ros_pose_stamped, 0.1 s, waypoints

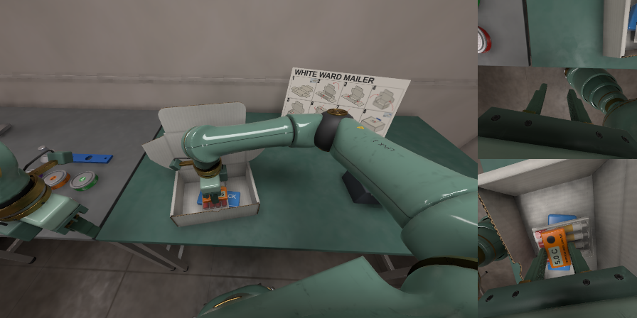R 412 -19 60, 0 -1 -100, 99 -12 0, 41. L 350 267 151, 1 0 -100, -50 -87 0, 40. Base. Head -16 48. Camera 145 -21 503, 64 -18 -74, -27 -96 0
right_pose: {position: {x: 0.4115, y: -0.0187, z: 0.0597}, orientation: {x: 0.747, y: 0.665, z: -0.004, w: 0.002}}
right_gripper: {position: 0.0411}
left_pose: {position: {x: 0.3500, y: 0.2668, z: 0.1508}, orientation: {x: -0.966, y: 0.259, z: -0.003, w: 0.001}}
left_gripper: {position: 0.0403}
base: {forward: 0.0000, left: 0.0000, turn_left: 0.000}
head: {pan: -0.278, tilt: 0.838}

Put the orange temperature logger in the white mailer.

right_pose: {position: {x: 0.4119, y: -0.0187, z: 0.0592}, orientation: {x: 0.747, y: 0.665, z: -0.005, w: 0.001}}
right_gripper: {position: 0.0561}
left_pose: {position: {x: 0.3505, y: 0.2670, z: 0.1545}, orientation: {x: -0.967, y: 0.256, z: -0.004, w: -0.001}}
left_gripper: {position: 0.0003}
base: {forward: -0.0001, left: 0.0000, turn_left: 0.000}
head: {pan: -0.276, tilt: 0.838}
